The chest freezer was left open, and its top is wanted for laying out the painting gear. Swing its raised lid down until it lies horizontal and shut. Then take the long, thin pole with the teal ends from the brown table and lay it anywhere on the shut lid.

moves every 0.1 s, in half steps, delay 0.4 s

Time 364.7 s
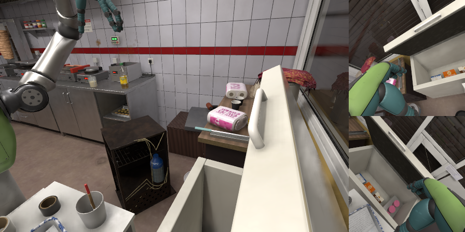C526 R408496304500600499599500483096t515488623i521606624m504606625r487607622l472604602e329497266 L443494403500600500402500517096t515512623i521394624m504394625r487393622l472396602e387493471

hold
L503502501
L514506504497500499500
L535512509494500496500
L556522516489500493500
L577536522486500490500e528546526
L595548524485500488500e535556528
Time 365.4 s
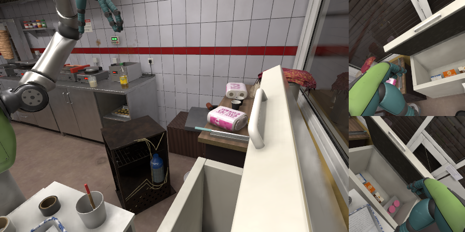C526 R408496304500600499599500483096t515488623i521606624m504606625r487607622l472604602e329497266 L444495403500600500402500517096t515512623i521394624m504394625r487393622l472396602e388494472

L606560525485502486500e543570527
L615576520483504482500e548584528
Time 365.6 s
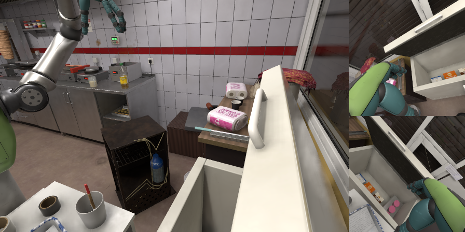C526 R408496304500600499599500483096t515488623i521606624m504606625r487607622l472604602e329497266 L449496404503600497402503517096t515512623i521394624m504394625r487393622l472396602e391497474

L616590511485506482500e550592523
L614602499486508479500e552600516
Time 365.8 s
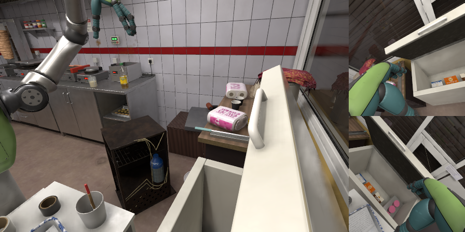C526 R408496304500600499599500483096t515488623i521606624m504606625r487607622l472604602e329497266 L458501406506599491402508517096t515512623i521394624m504394625r487393622l472396602e395503477

L604608483488510479500e551606508
L591612469488514479500e551608499
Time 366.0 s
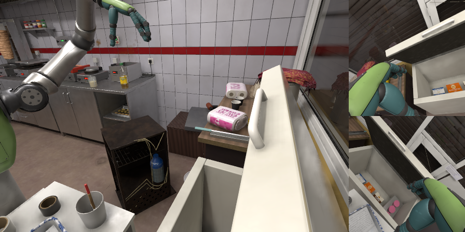C526 R408496304500600499599500483096t515488623i521606624m504606625r487607622l472604602e329497266 L471508409511598485403514518096t515512623i521394624m504394625r487393622l472396602e400512480

L579614452490516478500
L561606437492516477500
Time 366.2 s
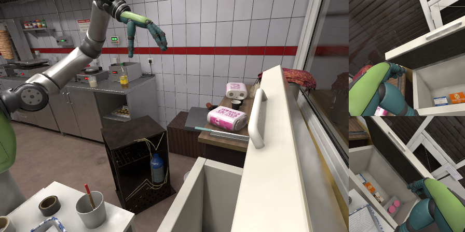C526 R408496305500600499599500483096t515488623i521606624m504606625r487607622l472604602e329497266 L484518410518596479404522519096t515512623i521394624m504394625r487393622l472396602e405523481

L542598426493518479500
L527582425493520481500e531584474
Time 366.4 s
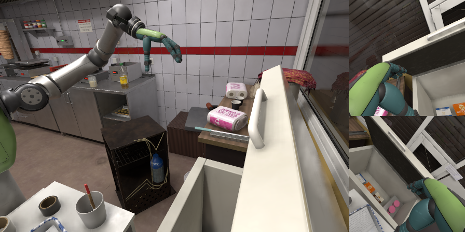C526 R408496305500600499599500483096t515488623i521606624m504606625r487607622l472604602e329497266 L495530407524594474407530522096t515512623i521394624m504394625r487393622l472396602e411535482

L516568429494518483500e521562476
L506554437495514485500e516550478
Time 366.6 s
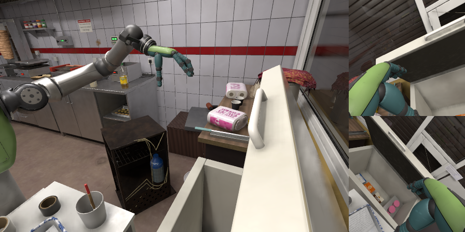C526 R408496305500600499599500483096t515488623i521606624m504606625r487607622l472604602e329497266 L503542401530590469412538527096t515512623i521394624m504394625r487393622l472396602e416546480

L502540451494510489500e511538483
L500522468496508495500
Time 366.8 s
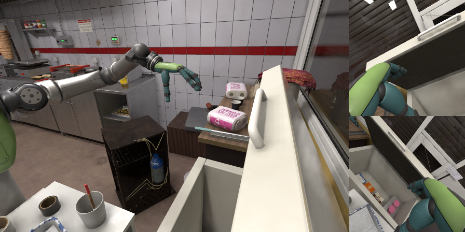C526 R408496304500600499599500483096t515488623i521606624m504606625r487607622l472604602e329497266 L508552393534587464417545532096t515512623i521394624m504394625r487393622l472396602e419556477

L499510485499504498500
hold
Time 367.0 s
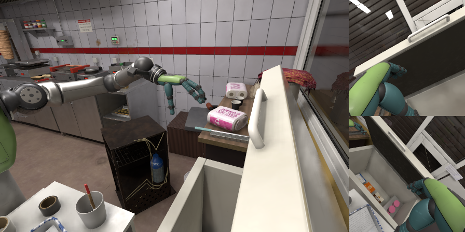C526 R408496304500600499599500483096t515488623i521606624m504606625r487607622l472604602e329497266 L509559385537584461422551536096t515512623i521394624m504394625r487393622l472396602e421562474

hold
L500496500m500501500r500501500
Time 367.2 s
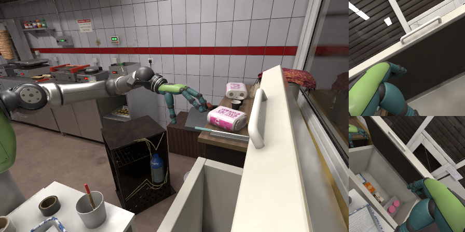C526 R408496304500600499599500483096t515488623i521606624m504606625r487607622l472604602e329497266 L509562380538582458425555538096t515512623i521394624m504394625r487393622l472396602e422565473

L505482490499500498500t500494501i500506501m500506500r500506500l500504502
L511466477t500489501i500511501m500512500r500512500l500509504
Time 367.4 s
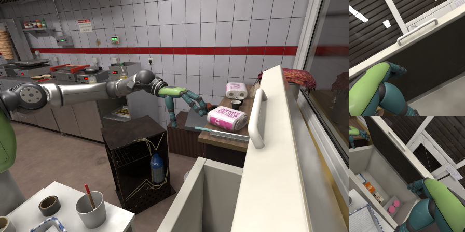C526 R408496304500600499599500483096t515488623i521606624m504606625r487607622l472604602e329497266 L509563379539582457426555539096t515512623i521394624m504394625r487393622l472396602e423565472

L517448464497498499500t500489501i500512501m500512500r500512500
L521436457497498497500t500488500i500512500m500512500r500512500
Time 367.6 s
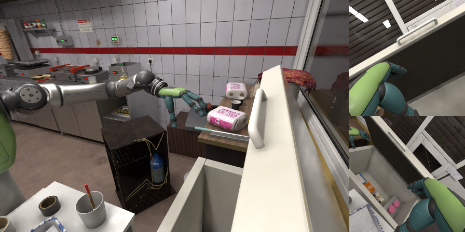C526 R408496304500600499599500483096t515488623i521606624m504606625r487607622l472604602e329497266 L509563379539582457426555539096t515512623i521394624m504394625r487393622l472396602e423565472

L525426449498500494500t500488500i500511500m500512500r500512500l501505503
L530422445498500494500t500498500i500499500m500501500r500506500l501506503
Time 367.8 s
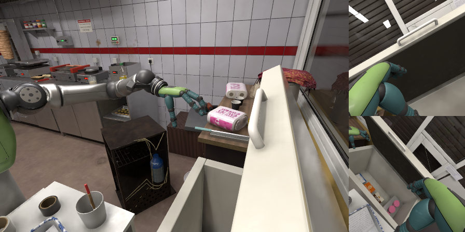C526 R408495305500600499599500483096t515488623i521606624m504606625r487607622l472604602e329497266 L510560378539581457426556539096t515509624i521398625m504397625r488397622l472398604e426569468

L533420442499498496500t500488500i500505500m500503500r500506500l501510503
L534420440499498496500t500498500i500502500m500502500r500502500l500506501
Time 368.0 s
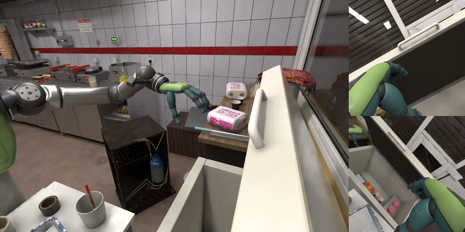C526 R408496305500600499599500483096t515488623i521606624m504606625r487607622l472604602e329497266 L512554374540581456426557537080t515501624i521406626m504406625r488405622l472404606e431572460

L540426438498498494500t500496500i500503500m500505500r500503500l500505500
L547436439496498495500t500499500i500501500m500501500
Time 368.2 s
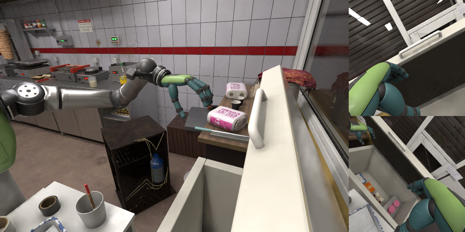C526 R408496305500600499599500483096t515488623i521606624m504606625r487607622l472604602e329497266 L515546368541580456428558537066t515494624i521413626m504413625r488413622l472406607e437572450

L558454440t501483498i500508499m500504499
L563476442t500499500i500501500m500502500
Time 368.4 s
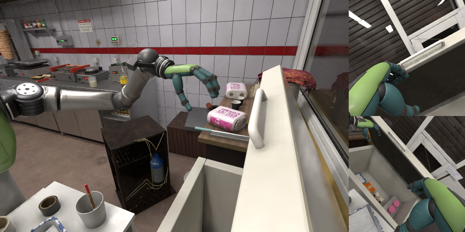C526 R408496304500600499599500483096t515488623i521606624m504606625r487607622l472604602e329497266 L519537362542579456428559536063t515491625i521413626m504412625r488415622l473413609e442569439

L560500452t500496500i500503500m500503500
L554518467t499508500i500498500m500500501
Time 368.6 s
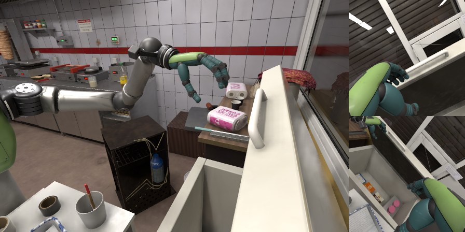C526 R408495304500600499599500483096t515488623i521606624m504606625r487607622l472604602e329497266 L524529355544578455429560536060t515490625i521415626m504415625r488416622l473415609e446564428

L545526478t500505500
L535526484
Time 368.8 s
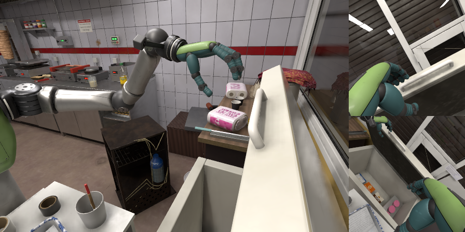C526 R408496304500600499599500483096t515488623i521606624m504606625r487607622l472604602e329497266 L531525348544578455429561535049t516482624i521419625m504417625r488417622l473415609e447559419

L526522489
L520518491501500497500t500501500
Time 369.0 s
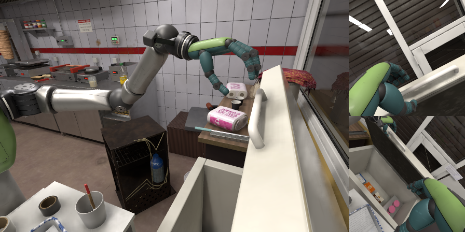C526 R408496304500600499599500483096t515488623i521606624m504606625r487607622l472604602e329497266 L537525343544578455429561535051t515484624i521418626m504418625r488417622l473415609e448557413

L513510495
L504504499
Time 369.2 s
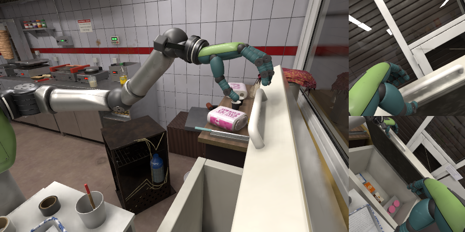C526 R408496304500600499599500483096t515488623i521606624m504606625r487607622l472604602e329497266 L541528341544578454429561535055t515487624i521418625m504417626r488417622l473415609e448557410

hold
hold
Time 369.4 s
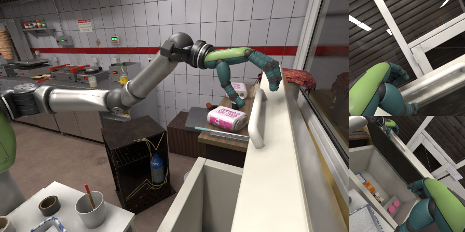C526 R408496304500600499599500483096t515488623i521606624m504606625r487607622l472604602e329497266 L544530340544577454429561535056t515488624i521418625m504417626r488417622l473415609e448556408

Lt500497500i500503500m500503499r500503500l500504500
Lt500495500i500505500m500506499r500505500l500506500
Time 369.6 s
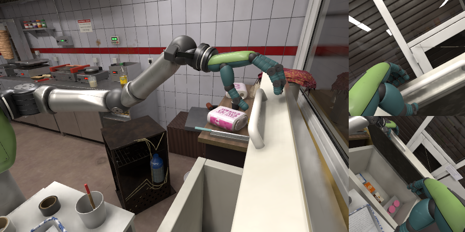C526 R408496304500600499599500483096t515488623i521606624m504606625r487607622l472604602e329497266 L545531339545577455429561535056t515488624i521418625m504417626r488417622l473415609e448556408

Lt500495500i500505500r500505500
Lt500495500i500505500m500505500r500505500l500506500
